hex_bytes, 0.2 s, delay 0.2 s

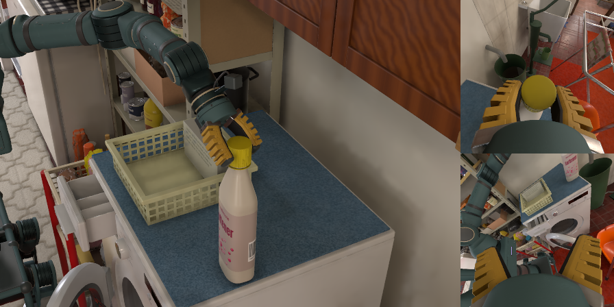R -651 599 892, 73 50 47, 31 38 -87, 87. L 18 631 911, 50 60 -63, -78 0 -63, 43. Camera 941, 0 57 82, 100 0 0

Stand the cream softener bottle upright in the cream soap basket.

80080080080080080000A8EA7E65CF7D48018219E9
